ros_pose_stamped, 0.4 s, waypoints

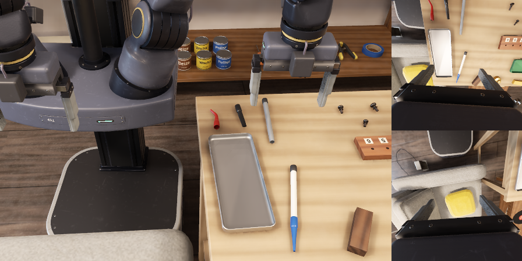R 444 33 213, 0 0 -100, 0 100 0, 110. L 363 455 203, 0 0 -100, 0 100 0, 110. Camera 914 294 647, -72 0 -69, -1 100 1
right_pose: {position: {x: 0.4441, y: 0.0329, z: 0.2127}, orientation: {x: 0.000, y: -1.000, z: 0.000, w: 0.000}}
right_gripper: {position: 0.1100}
left_pose: {position: {x: 0.3627, y: 0.4548, z: 0.2030}, orientation: {x: 0.000, y: -1.000, z: 0.000, w: 0.001}}
left_gripper: {position: 0.1100}

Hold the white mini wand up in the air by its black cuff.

right_pose: {position: {x: 0.4469, y: 0.0418, z: 0.2081}, orientation: {x: 0.031, y: -1.000, z: 0.001, w: 0.001}}
right_gripper: {position: 0.0740}
left_pose: {position: {x: 0.3625, y: 0.4578, z: 0.1932}, orientation: {x: -0.004, y: -1.000, z: 0.001, w: 0.001}}
left_gripper: {position: 0.0740}
